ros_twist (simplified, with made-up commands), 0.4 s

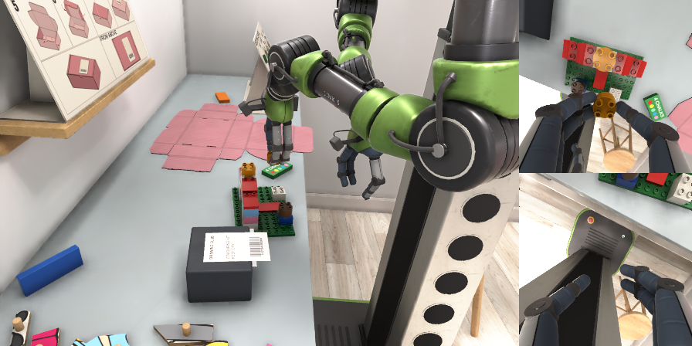R 64 -27 841, 0 1 -100, 50 -87 0, 42, tips 0 -30 145, 12 28 146, -12 28 147. L 251 -56 892, 1 1 -100, 32 -95 -1, 25, tips 0 22 145, 12 -21 147, -12 -20 146. Base. Camera 254 698 1281, 3 -86 -50, -100 -6 3

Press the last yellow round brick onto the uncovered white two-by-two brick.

right_twist: {linear: {x: 0.001, y: -0.001, z: 0.000}, angular: {x: 0.00, y: 0.00, z: 0.00}}
right_gripper: {position: 0.042}
right_thumb: {thumb_x: 0.000, thumb_y: 0.000, thumb_z: 0.000}
right_index: {index_x: 0.000, index_y: 0.000, index_z: 0.000}
right_middle: {middle_x: 0.000, middle_y: 0.000, middle_z: 0.000}
left_twist: {linear: {x: -0.022, y: -0.054, z: -0.080}, angular: {x: 0.00, y: 0.01, z: -0.21}}
left_gripper: {position: 0.007}
left_thumb: {thumb_x: 0.000, thumb_y: -0.045, thumb_z: -0.021}
left_index: {index_x: 0.000, index_y: 0.038, index_z: -0.015}
left_middle: {middle_x: 0.000, middle_y: 0.035, middle_z: -0.013}
cmd_vel: {linear: {x: 0.000, y: 0.000}, angular: {z: 0.000}}
